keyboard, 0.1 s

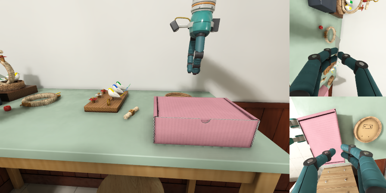R 150 53 413, -3 100 -3, 22 4 98, 12, tips 0 -14 145, 12 15 146, -12 15 147. L -488 25 341, 12 46 88, 0 -89 46, 0, tips 0 7 146, 12 -7 147, -12 -7 147. Base. Head 5 19. Camera 222, 0 32 95, 100 0 0

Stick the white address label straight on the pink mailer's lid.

R> r2 s1 q1 L> d24 r1 w2 k1
